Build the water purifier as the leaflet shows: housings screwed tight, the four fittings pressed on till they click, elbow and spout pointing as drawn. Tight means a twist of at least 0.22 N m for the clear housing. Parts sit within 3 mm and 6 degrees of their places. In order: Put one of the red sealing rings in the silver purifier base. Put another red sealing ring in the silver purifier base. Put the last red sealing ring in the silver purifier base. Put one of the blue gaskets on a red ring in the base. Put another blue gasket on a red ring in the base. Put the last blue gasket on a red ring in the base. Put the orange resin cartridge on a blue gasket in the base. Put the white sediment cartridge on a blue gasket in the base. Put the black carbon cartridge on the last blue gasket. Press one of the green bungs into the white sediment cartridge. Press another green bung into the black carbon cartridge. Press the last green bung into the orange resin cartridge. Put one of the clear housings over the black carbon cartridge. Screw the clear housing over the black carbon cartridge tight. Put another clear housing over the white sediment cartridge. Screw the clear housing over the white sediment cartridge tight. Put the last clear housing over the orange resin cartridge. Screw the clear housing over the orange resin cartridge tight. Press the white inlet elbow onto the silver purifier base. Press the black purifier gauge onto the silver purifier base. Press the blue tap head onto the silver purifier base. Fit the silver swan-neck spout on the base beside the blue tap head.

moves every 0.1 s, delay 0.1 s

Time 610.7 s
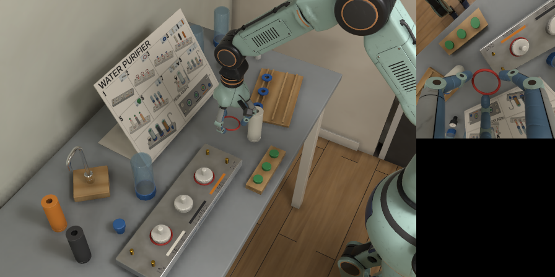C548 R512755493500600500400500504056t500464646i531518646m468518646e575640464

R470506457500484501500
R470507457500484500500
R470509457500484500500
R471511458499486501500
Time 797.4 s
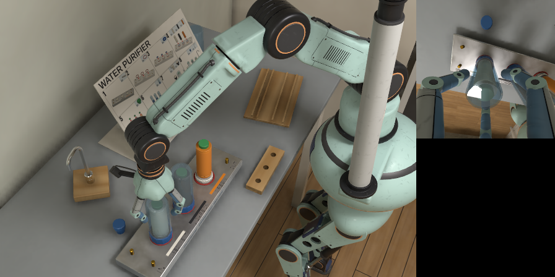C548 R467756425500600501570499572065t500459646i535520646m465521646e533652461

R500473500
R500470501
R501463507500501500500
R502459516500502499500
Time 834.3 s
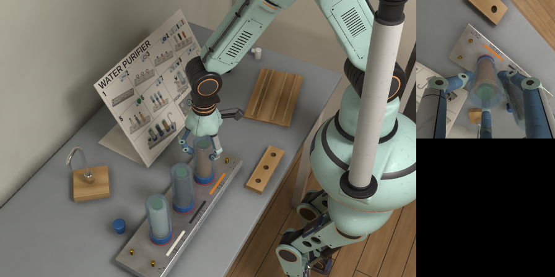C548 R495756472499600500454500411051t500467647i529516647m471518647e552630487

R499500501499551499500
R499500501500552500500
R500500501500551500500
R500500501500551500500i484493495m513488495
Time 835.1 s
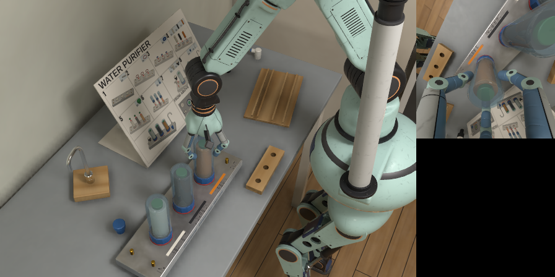C548 R495757471499600500411499545051t500467647i530516647m471518647e551630487

R500500501500551500500
R500500501500551500500
R501499501500552500500
R501499501500552500500
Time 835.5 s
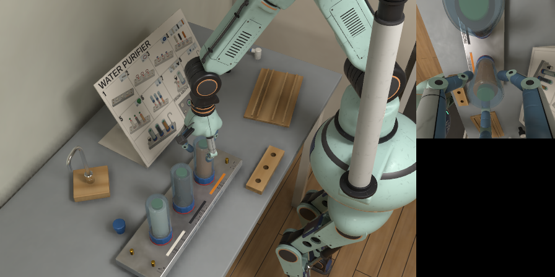C548 R495757471499600500468500595051t500466647i529516647m471517647e551630487

R501500501500551500500
R501499501500546499500i485494495m513488495
R501499501500536499500
R500500501500529500500
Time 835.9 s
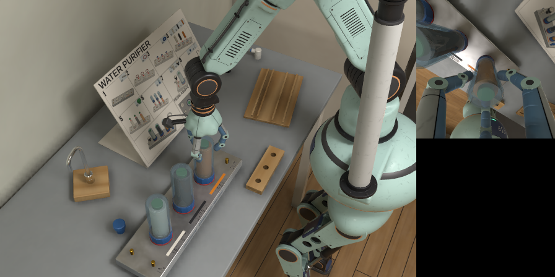C548 R495757472500600500541500591051t500466647i530515647m471518647e551630487

R500499501500527501500i482498495m510485495
R500499501500527500500i481501495m508482495
R500500501500528500500
R500500501500522500500t500513496i480505495m507479494
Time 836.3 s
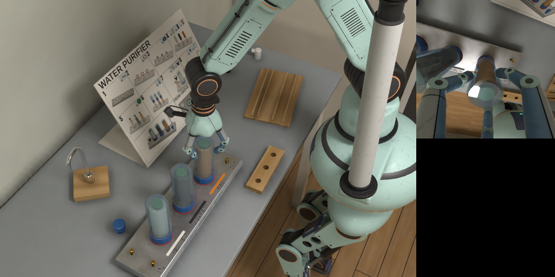C548 R495757472500600500573500568051t500466647i532510646m475522646e551630487

R501499501500512500500i480507495
hold
hold
Rt500510497i486502497m509486496
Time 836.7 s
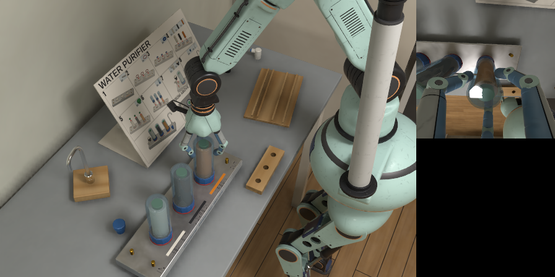C548 R495757472499600500585501553051t500466647i531509646m474523646e551630487

Rt500503499i495501499m502495499
Rt500499500i501501500m499500500
Rt500497500i502503500m496501500
R501500500t500495500i503504500m495502500
Rt500494500i506508500m492500500
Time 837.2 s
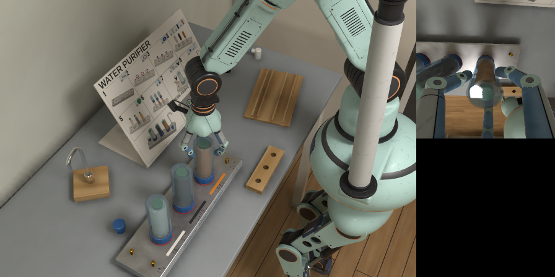C548 R495757472499600500585501552056t500463647i534509646m472524646e551630487

Ri503510501m494498500
Rt500498500i501508501m496496500
Ri499505500
Ri499502500
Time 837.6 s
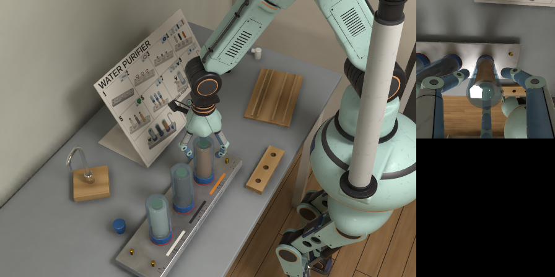C548 R495757472499600500586501552066t500459647i537519647m465522647e551630487

Ri499501500
Rm500499500
hold
R500498500
R500489500
R500479500
R500473500
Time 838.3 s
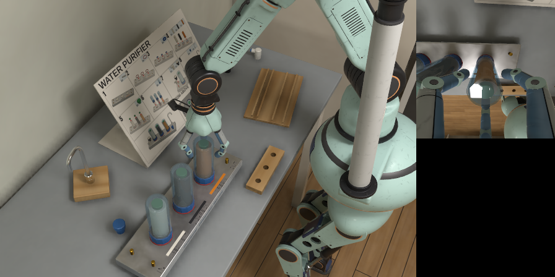C548 R495755472499600500586501552066t500459647i536520647m465521647e553629487

R501473502
R504478513
R509485527
R513496540
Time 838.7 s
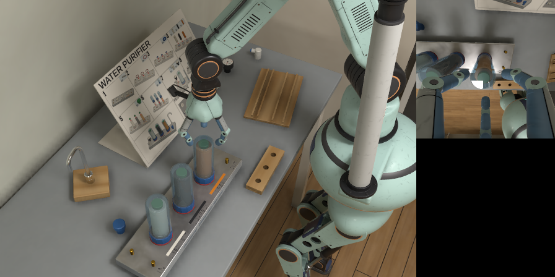C548 R496744474499600500585501552066t500459647i536520647m465521647e560625489

R515505548500501500500
R516509550
R517511550
R517512551
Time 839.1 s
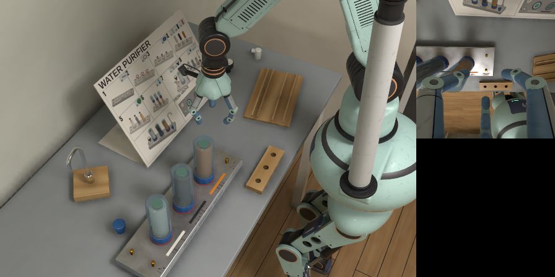C548 R502744493499600499586501551066t500459647i536520647m465521647e566623496

R517512551501501500500
R516512550
R517513551
R517513551
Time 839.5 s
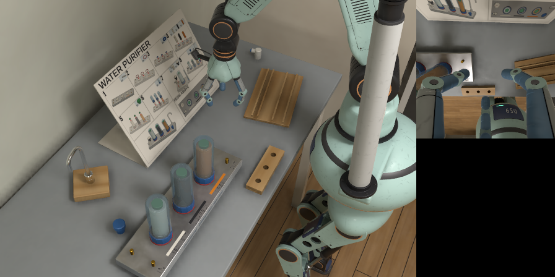C548 R510749515499600499586501550066t500459647i536520647m465521647e567623503

R517512551501501499500
R516512551
R516512551
R517513551501501500500
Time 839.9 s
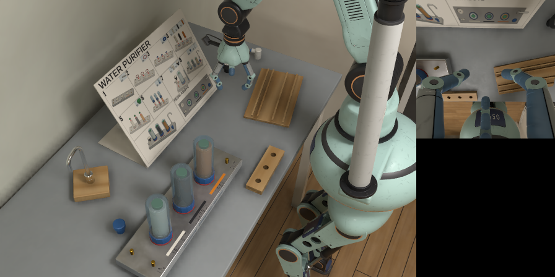C548 R517755538500600499587501550066t500459647i536520647m465521647e565625511

R516513550
R516512550
R517512552
R517513552501501500500
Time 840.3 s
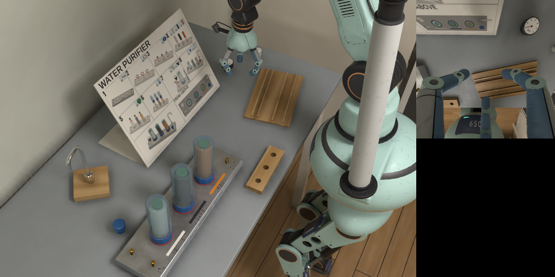C548 R524760559500600499587501549066t500459647i536520647m465521647e563630523

R516513551
R516512550
R517512551
R517513551501501500500
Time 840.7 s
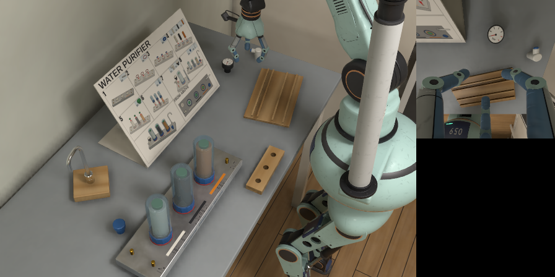C548 R531765582499600499588501548066t500459647i536520647m465521647e563637536

R517514551
R516516549
R515518545
R511521533
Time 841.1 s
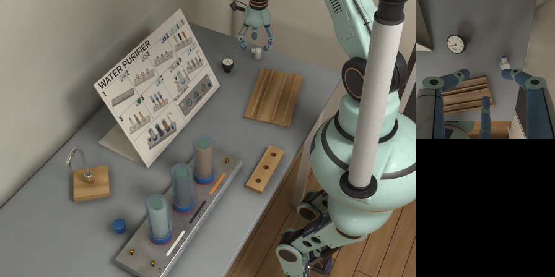C548 R539771604499600498588501547066t500459647i536520647m465521647e565647551

R507522521
R502514509
R500505502
hold
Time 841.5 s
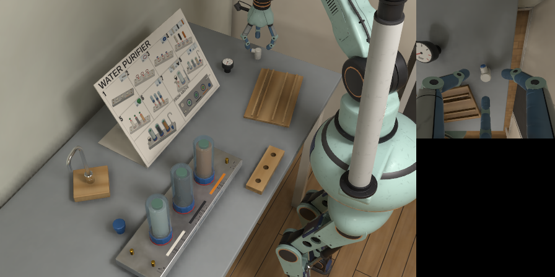C548 R542779614500600499588501547066t500459647i536520647m465521647e565655559

hold
hold
hold
hold
R502508499501501500500t500512500i490494500m510494500
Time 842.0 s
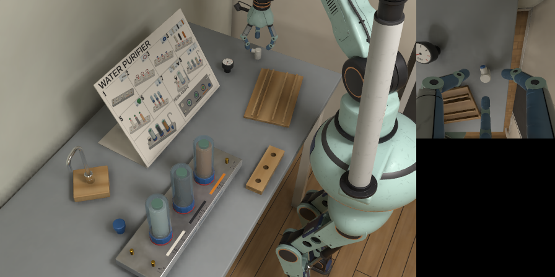C548 R542779614500600499588501547066t500459647i536520647m465521647e565655559

R503516498501502500500
R502520498t500508500i493496500m507496500
R501519499t500504499i494497499m506497499
R500517500t500503500i497499500m503498500
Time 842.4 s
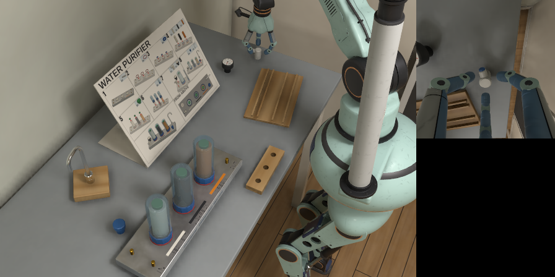C548 R543786614500600500589500546045t500469647i527515647m473515647e564658560

R500514500t500505499i495497499m505497499
R500508500t500499500i500500501m500500501
Rt500499500m499500500
Rt500499500i501501500
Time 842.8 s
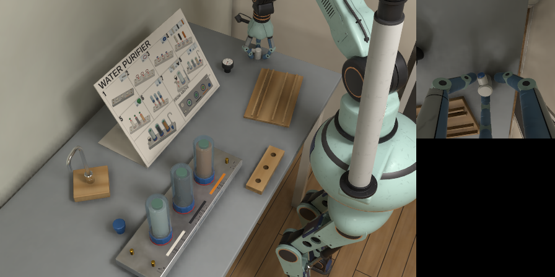C548 R543791614500600500589500546039t500472646i524514647m477514647e563662562

Rt500501500
Rt500505500i494496499m505497500
Rt500511500i490494500m510495500
Rt500511500i490494500m510495500
Rt500511500i490494500m511494500
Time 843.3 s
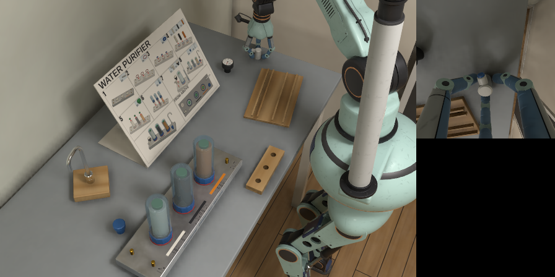C548 R543791614500600500589500546026t500479646i518510647m481511647e563662562

Rt500502500i497498499m503498499
Rt500507495i489494493m511494493
Rt500514491i481489486m519489486
Rt500518490i478487485m522487485
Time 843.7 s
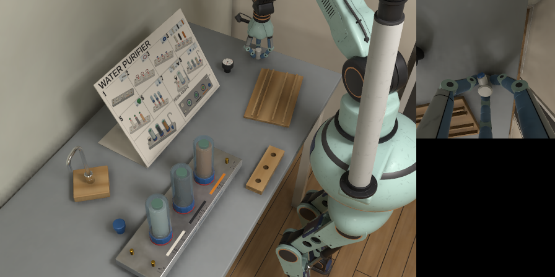C548 R543791614500600500589500546018t500482646i514508646m485508646e563662562

Ri479488486
Ri479489487
hold
hold
R498487495500499500500
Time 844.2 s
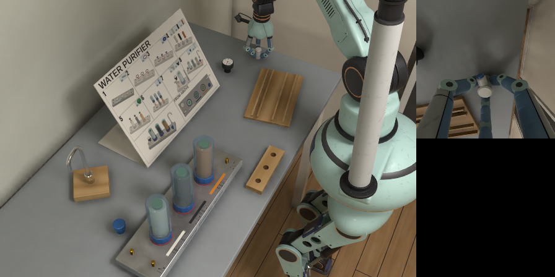C548 R543791614500600500589500546017t500483645i514507645m486508645e563662562

R496473489500498500500
R491468476500496499500
R487470464500494499500
R484474457500493500500
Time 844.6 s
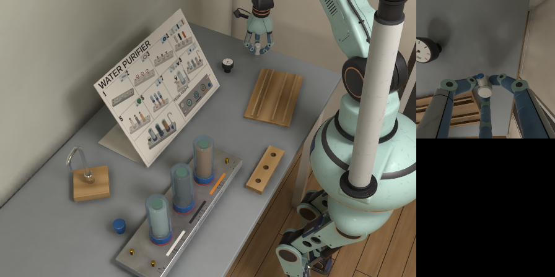C548 R541782608500600501587500549017t500483645i514507645m486508645e563654556

R484478455499493500500
R483479454499493500500
R483479453499493500500
R483480453499493500500
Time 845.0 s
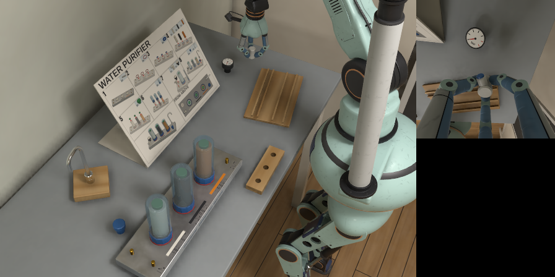C548 R533770586500600501581500559016t500483645i514507645m486508645e562639538

R482480453499492500500
R482481454499492500500
R482481453499492500500
R483482453499492500500
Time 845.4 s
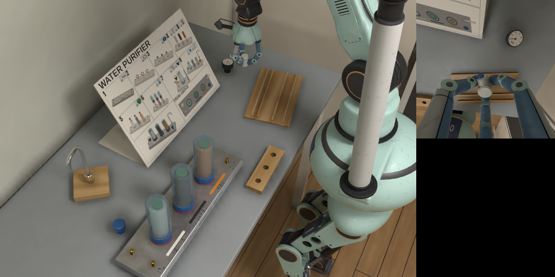C548 R526762568500600501574500567016t500483645i514507645m486508645e562632528

R483483452499492500500i479490487
R482484452499491500500
R482485452499491500500
R482485451499491500500
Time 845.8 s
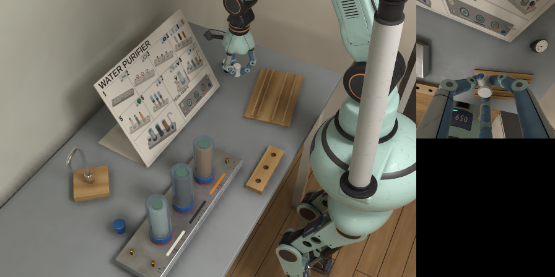C548 R519755547500600501565499576016t500483645i514507645m486508645e565626515

R483486450499491500500
R483487450499491500500
R482488450499491500500
R482489450499491500500
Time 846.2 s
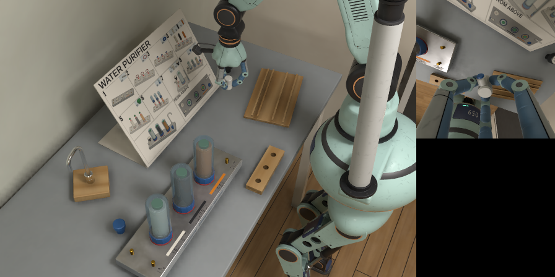C548 R512749526500600501554499584016t500483645i514507645m486508645e567623505

R482489450499491500500
R482490449499491500500
R483491449499491500500
R483492450499491500500
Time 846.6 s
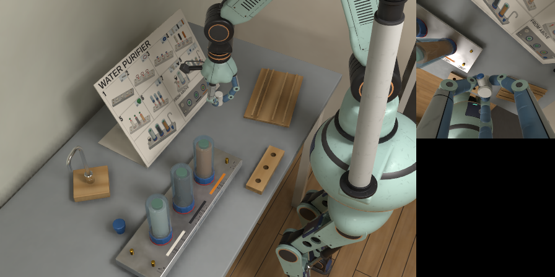C548 R505744504500600502542499591016t500483645i514507645m486508645e567622498

R482493449499490500500
R482493449499490500500
R482494448499491500500
R483494449499491500500i478491487m520486486
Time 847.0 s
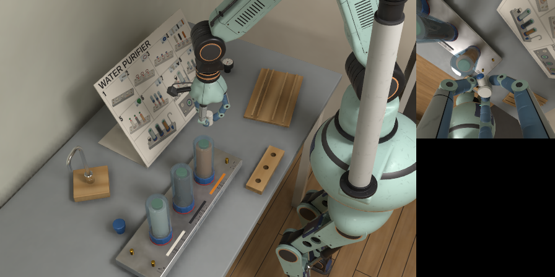C548 R497740482500600502528498596016t500483645i514507645m486508645e563624492

R483494449499491500500
R482494449499491500500
R482495449499491500500
R482497449499491500500
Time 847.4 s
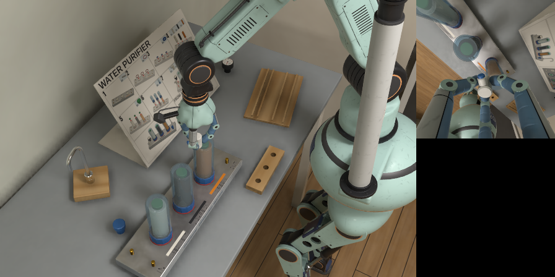C548 R490738460500600502515498599017t500483645i513508645m485507645e557627484

R482498450499492500500t500517491i480489488m522489487
R481499450499492500500
R480501451499492500500i481488488m523490486
R478504452499492500500
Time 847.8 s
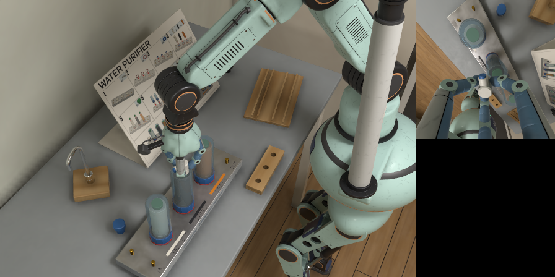C548 R482736437500600501502499600017t500483645i513509645m484507646e549634473

R477507453499492500500
R476513456499493501500
R476520460499493501500
R479530467499493500500
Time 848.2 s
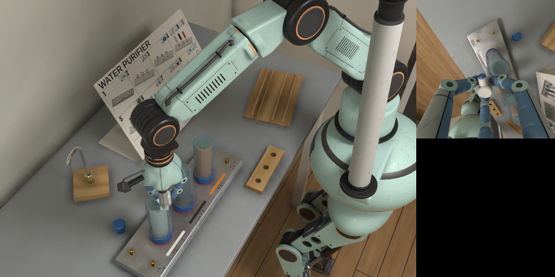C548 R472739417500600501491499600017t500483645i513509645m485507646e539646460

R483540474499493501500i481487488
R488547482499493501500
R493549489500494501500
R496542495500495501500
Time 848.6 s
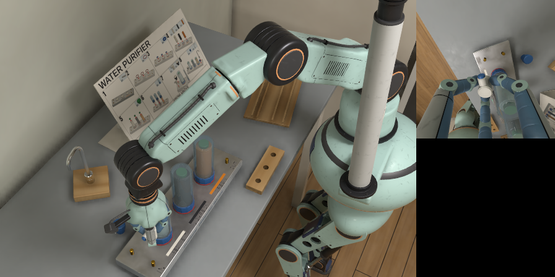C548 R465756405501600501480499598017t500483645i514508645m485508646e531663450

R498533499
R500517501499498501500
R500505500i479490487
R500500500500500500500
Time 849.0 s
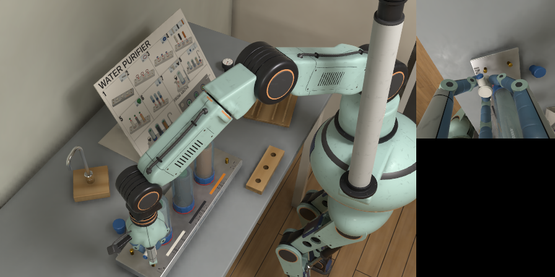C548 R463770403500600501475499597016t500484645i515507646m486509645e527670448

hold
hold
hold
Ri478491487m520486487
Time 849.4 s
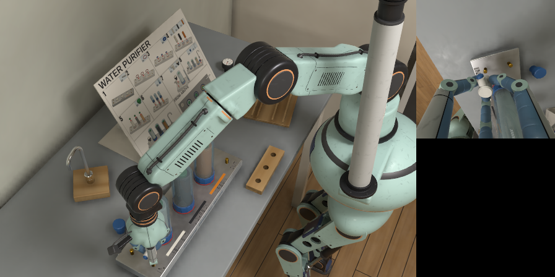C548 R463770403500600501474499597016t500484645i514507645m486509645e527671448

hold
hold
R500507499499505500500
R499515498499510500500
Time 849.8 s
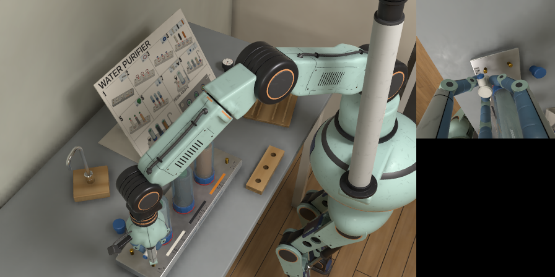C548 R463770403500600501475499597016t500484645i514508645m485508645e527671448

R499519499500508500500
R500517499
R500513500
R500508500
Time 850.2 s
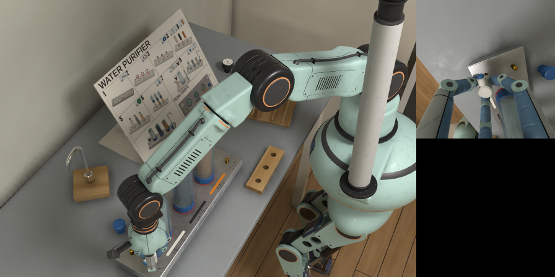C548 R463778402500600500484500599016t500484645i514508645m485508645e526675446

R500506500
R500506500
R500504500
hold
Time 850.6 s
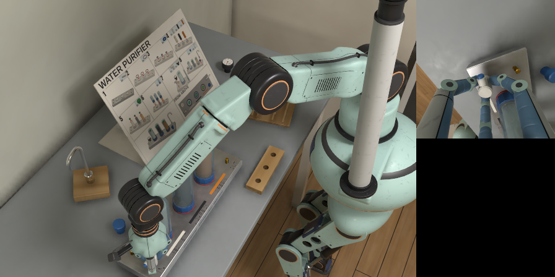C548 R463780403500600500484500599016t500484645i514508645m485508646e525677446

hold
R500504500
R500507500
R500509500
R500508500
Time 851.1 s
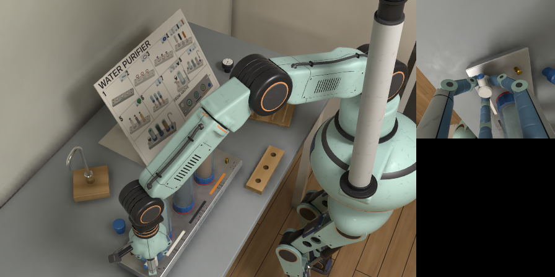C548 R463782403500600500484500599016t500484645i514508645m485508646e525678446

R500509500
R500511500
R500511500
Rt500515492i480488487m522487486
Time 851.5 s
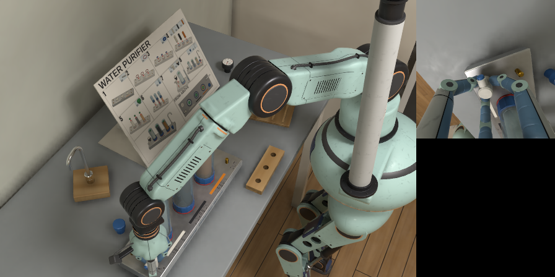C548 R463784403500600500484500599016t500484645i513508645m485509645e525679446

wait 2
R500506500
R500502500
R500499500
R500497500
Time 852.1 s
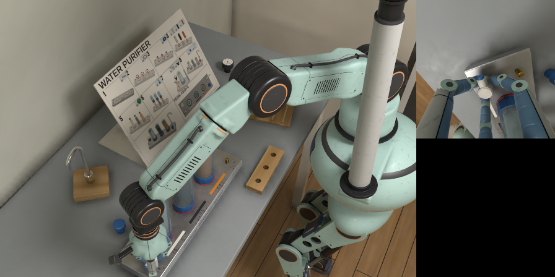C548 R463783403500600500484500599016t500484645i513508645m485509645e525679446

R500497500
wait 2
R500499499t500508496i489494494m512493494
R500500499t500501500i499500500m501500500
Rt500498500i502501500m498501500
R500501500t500496500i503502500m497502500
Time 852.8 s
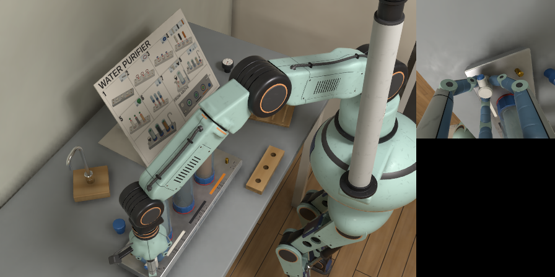C548 R463783403500600500484500599018t500483645i514508646m484509646e525678446

Rt500491500i508504500m493503500
Rt500491501i509505500m492504500
Ri507504501m495503500
hold
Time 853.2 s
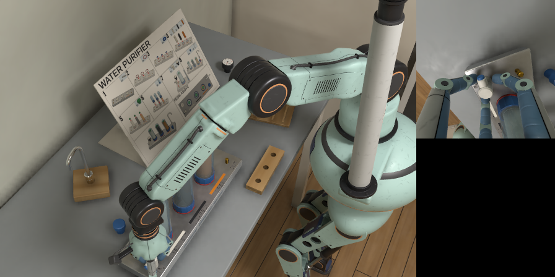C548 R463783403500600500484500599033t500475646i521512646m478512646e525679446

hold
R500492500t500493500i506503500m495503500
R500483500
R500477500
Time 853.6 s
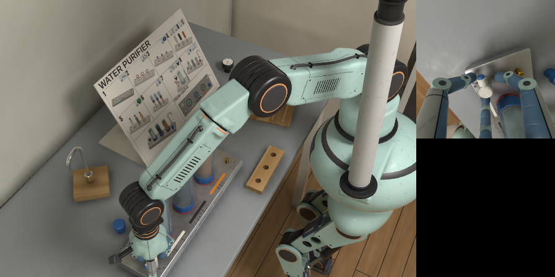C548 R463782403500600500484500599041t500471646i525515647m475515646e525678446

R500473500
R500463500500503500500
R501453501500505500500
R502447505500507500500
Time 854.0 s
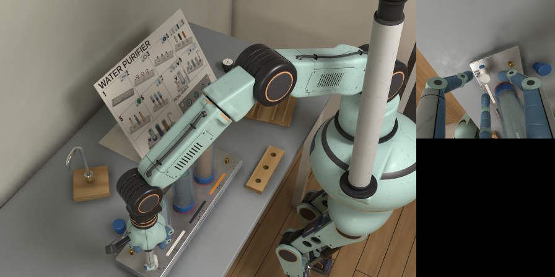C548 R463769403500600500486500599051t500466646i529517646m471517646e527670448

R503447510500507499500
R505453518500507499500
R508461527500508499500
R511473538500508500500
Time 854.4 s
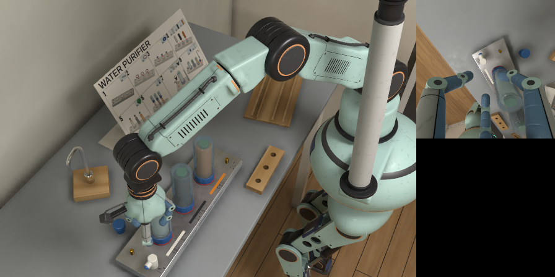C548 R465747407500600500496500600051t500466646i530517646m471517646e533657453

R513484546500508500500
R514491551501509499500
R513495552501509499500
R513497553501509499500
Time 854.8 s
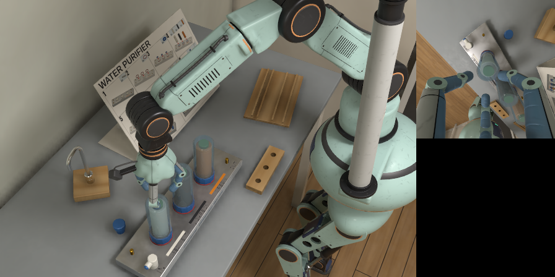C548 R470739426499600499509501600051t500466646i530517646m471517646e540643466

R513499553500510499500
R513501554500510500500
R512501553501510500500
R513502553501510499500
